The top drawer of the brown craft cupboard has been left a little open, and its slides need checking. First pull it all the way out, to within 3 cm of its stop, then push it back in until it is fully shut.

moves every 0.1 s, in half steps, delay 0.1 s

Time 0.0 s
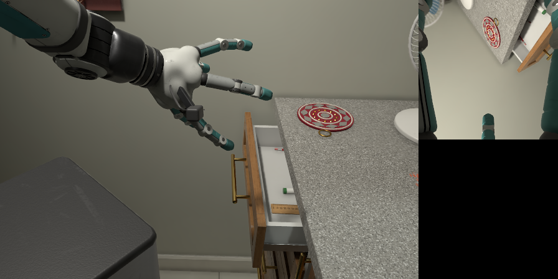C534 R506573388575550544436536567158t500410647i585472647m553573647r447573647l415472647e430482284

hold
R497502510496498499500t500504500i496501500m498497500r502497500l504501500
R494504523488496498500t500507500i493502500m496494500r504494500l507502500
R487516548474492494500t500510500i491503500m494492500r506492500l509503500
R481530575459488490500t500510500i491503500m494492500r506492500l509503500
R480548589450484488500t500509500i490503500m494492500r506492500l510503500
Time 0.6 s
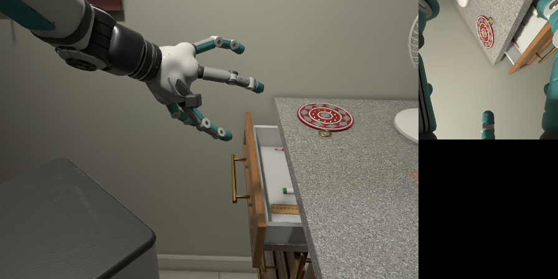C534 R504577398575554539434551556142t500421647i575475647m546564647r454564647l425475647e434482295

R483560586449484487500t500506500i490504500m494492500r506492500l510504500
R486570578449484487500t500505500i490504500m494491500r506491500l510504500
R488574570449484487500t500505500i490503500m494491500r506491500l510504500
R490580564450484488500t500507500i490503500m494491500r506491500l510503500
R493584561449484490500t500507500i489503500m493491500r507491500l511503500
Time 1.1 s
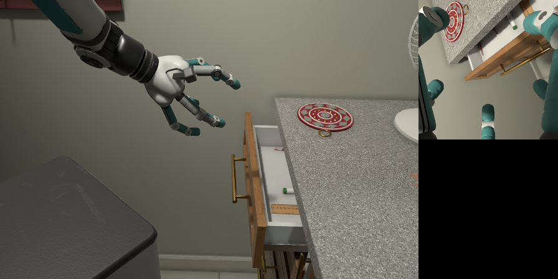C534 R500596418577560521437576514115t500431647i560480647m537551647r463551647l440481647e439491329

R495586557449482490500t500508500i490503500m494492500r506492500l510503500
R496588553449482487500t500508500i496501500m497497500r503497500l504501500
R496590550449482487500t500509500i496501500m498497500r502497500l504501500
R497592549450484488500t500508500
R499586543455484489500t500505499i488504498m492489498r508489498l512504498
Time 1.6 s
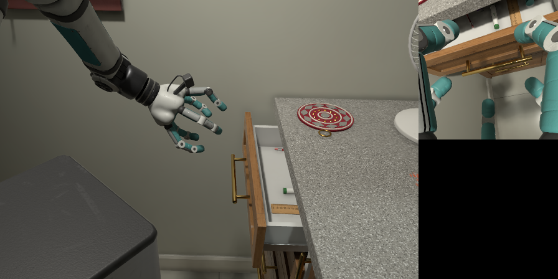C534 R499621433582557504447578467094t500444647i551483647m532544647r468544647l449483647e440513358

R498576534459486490500t500501500i499501500m499499500r501499500l501500500
R498556524468488492500t500502500i499501500m499499500r501499500l501500500
R500536513478492495500t500501500i505499500m503504500r497504500l495499500
R501518506490496497500i503499500l497499500
hold
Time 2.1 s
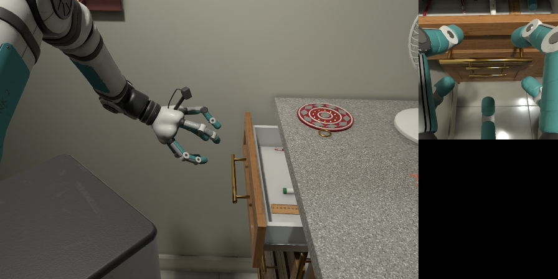C534 R499635439585552497456569443088t500447647i549484646m530542646r470542646l451484646e440529370

Rm501501500r499501500
hold
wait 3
R501496496
R501494496
hold
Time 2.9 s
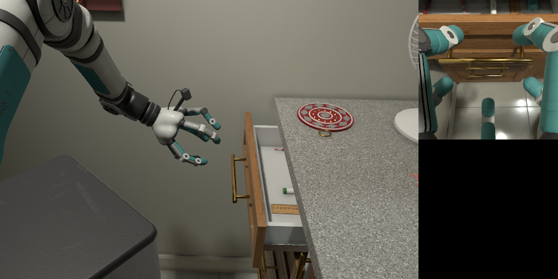C534 R499635439585552497456569443090t500447647i550484647m531543646r469543646l450484647e440529369

hold
R501500498
R504512498t500504500i496501500m498497500r502497500l504501500
R510528498500500503500t500505500i495501500m497496500r503496500l505502500
R520550501501500506500t500505500
